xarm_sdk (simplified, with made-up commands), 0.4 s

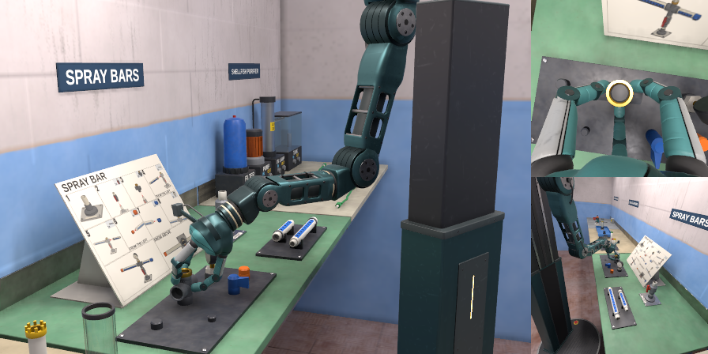R 190 504 66, 41 36 -84, 25 -93 -27, 36, tips 0 -26 153, 23 13 153, -23 13 153. Base. Camera -782 1040 504, 77 -60 -20, -62 -79 -1
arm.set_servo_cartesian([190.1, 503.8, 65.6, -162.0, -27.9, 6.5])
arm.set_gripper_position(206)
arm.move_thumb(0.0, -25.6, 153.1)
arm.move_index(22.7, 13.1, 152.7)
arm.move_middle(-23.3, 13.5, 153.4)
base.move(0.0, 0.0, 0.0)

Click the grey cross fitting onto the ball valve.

arm.set_servo_cartesian([190.4, 503.9, 65.1, -162.0, -28.0, 6.5])
arm.set_gripper_position(98)
arm.move_thumb(0.0, -4.4, 144.0)
arm.move_index(-2.0, -1.3, 138.9)
arm.move_middle(3.6, -2.5, 138.1)
